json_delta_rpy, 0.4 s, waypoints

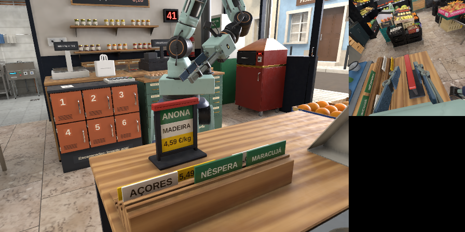R 438 44 292, 44 -68 -58, -84 -54 -1, 46. Base. Camera 1234 43 391, -96 -7 -29, -6 100 -4

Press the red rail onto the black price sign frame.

{"arm": {"position": {"x": -1.8, "y": 3.5, "z": 3.9}, "rotation": {"roll": -0.8, "pitch": 0.0, "yaw": -0.8}}, "base": {"forward": -0.7, "left": 0.0, "turn_left": 0.0}}
